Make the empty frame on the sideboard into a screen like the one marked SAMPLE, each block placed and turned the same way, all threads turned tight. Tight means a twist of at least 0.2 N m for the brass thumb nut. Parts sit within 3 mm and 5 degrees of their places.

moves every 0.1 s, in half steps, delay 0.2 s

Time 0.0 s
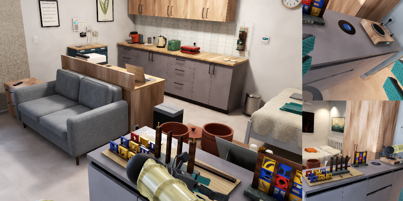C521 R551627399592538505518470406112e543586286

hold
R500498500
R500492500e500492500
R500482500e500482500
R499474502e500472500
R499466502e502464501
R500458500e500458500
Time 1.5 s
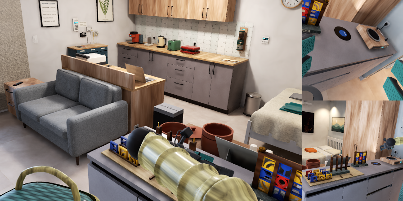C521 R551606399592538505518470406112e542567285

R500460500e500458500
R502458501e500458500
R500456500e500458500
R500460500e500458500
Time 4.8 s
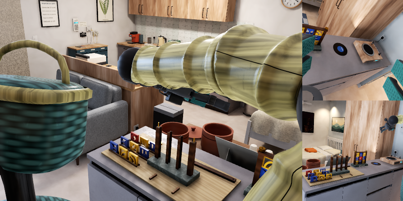C521 R544557408591538513526470408112e545516294

B500500559
B500500564
B500500568
B500500572
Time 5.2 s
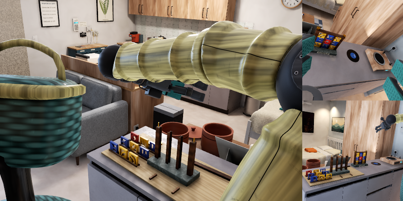C521 R528557423588538527540470414112e548516311

B500500576
B500500579
B500500581
B500500583
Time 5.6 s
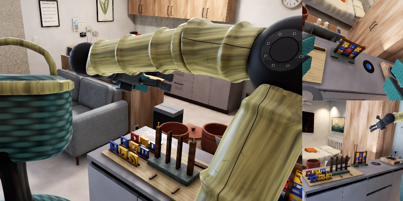C521 R504557438580538546558470424112e547516333

B500500584
B500500584
B500500584
B500500584
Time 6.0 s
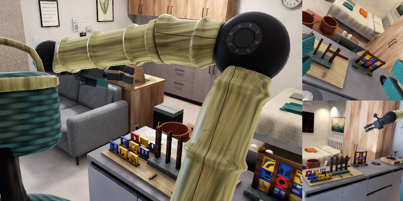C521 R472557449566538564575470441112e540516358

B500500582
B500500580
B500500577
B500500574
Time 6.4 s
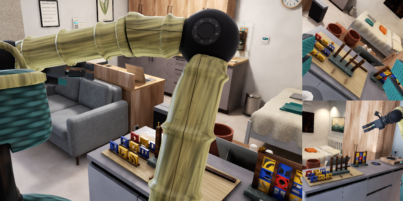C521 R439557452548538579587470461112e527516380

B500500570
B500500566
B500500561
B500500556
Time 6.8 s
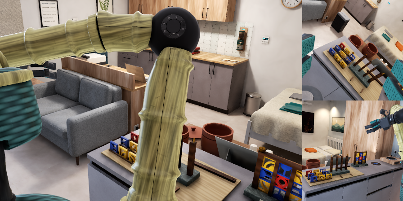C521 R409557447529538588594470482112e511516397

B500500550
B500500543
B500500537
B500500530
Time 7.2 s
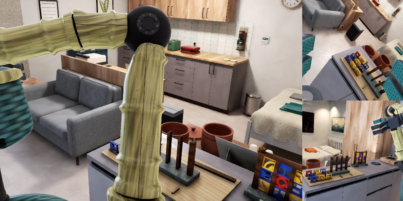C521 R388557439514538591595470498112e497516408

R502498501 B500500523
B500500516
R503500500 B500500509
R503500500 B501500501
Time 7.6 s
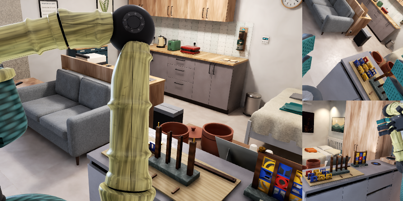C521 R377557433505538592595470507112e488516412

B506500489
B514500475
R500502506 B522499462
B528499450
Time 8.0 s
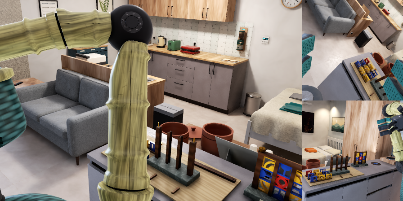C521 R376557433505538592595470508112e488516413

B533498441
B538498432
R503500500 B541497429
B543497426
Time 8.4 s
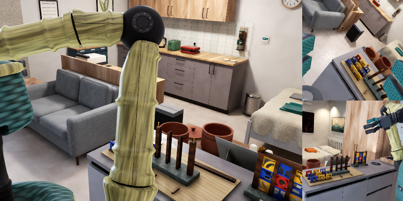C521 R389557453518538591595470494112e497516417

B543497427
B541497429
R500498497 B538498435
B533498443
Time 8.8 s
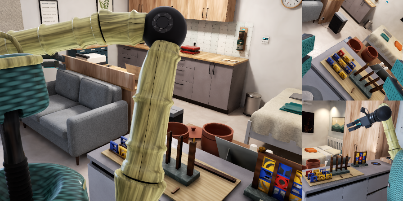C521 R414557480537538584591470473112e511516420

B528499452
B521499464
R497498497 B513499477
R495498496 B506500490
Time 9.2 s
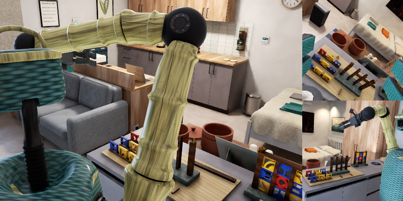C521 R438557496551539577585470458112e523516421

R494498495
hold
hold
hold
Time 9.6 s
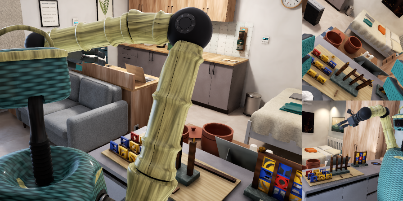C521 R443557499555538574584470454112e525516421

hold
hold
hold
hold
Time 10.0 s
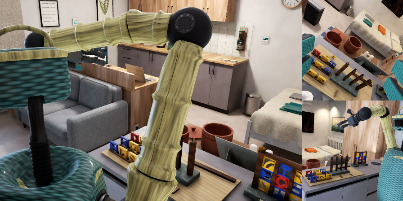C521 R443557499555538574584470454112e525516421

hold
R508508488497500500500
R518518476494500500500
R531530461489500504500
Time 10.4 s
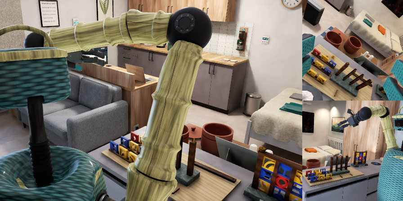C521 R443557499555539574584470454112e525516420

R540540450480500504500
R545546444475498505500
R545548441471500504500
R547550438468500504500
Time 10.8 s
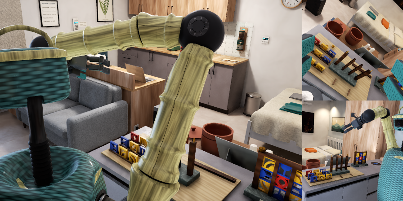C521 R450564490553547570585467458112e533517418

R546550437468502504500e559524498
R547550438469502503500e555526500
R547550438469502503500e552524497
R546550437467502501500e549522495
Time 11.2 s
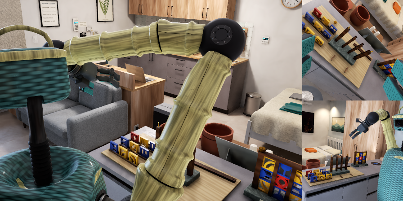C521 R461575476552563558586461466112e546521416

R546548437469504500500e546524495
R546548439469504500500
R544546443472504499500
R536538452477504499500
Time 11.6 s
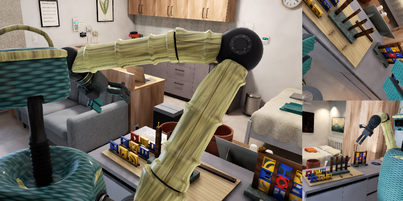C521 R471586463552574543586455475112e557527415

R528530461484504500500
R520522470490502499500
R517516477
R509510487497502500500
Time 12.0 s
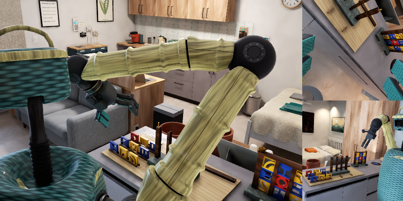C521 R478594453553579531585451480112e565531413

hold
hold
hold
hold
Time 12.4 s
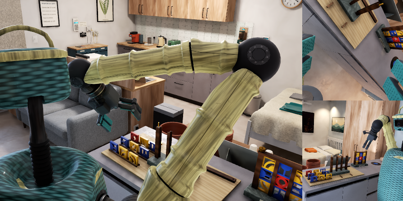C521 R480596451553579530585451480112e567532411

hold
R492502512500498500500e496502517
R481508526502494501500
R471514544505488504500
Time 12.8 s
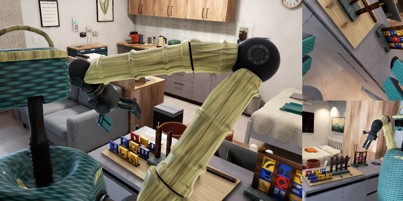C521 R480596451553580530585451480112e567532411

R462518554508482506500
R458520562508476509500
R455522569511472512500e503524549
R452524572511468515500e507532553
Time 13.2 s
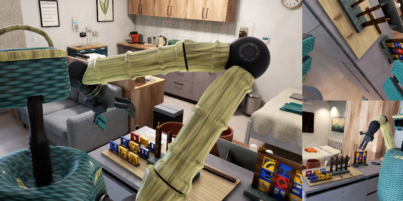C521 R473599461547580538588455487112e564532418

R451524574511468515500e510534550
R449524572511468515500
R449524572511468515500
R450522571511470518500
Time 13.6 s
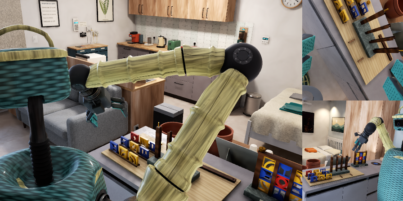C521 R463604476529580552593464504112e564538429

R450522571509470518500
R453522568507470516500
R457520563508474515500e518548544
R464516551507480514500
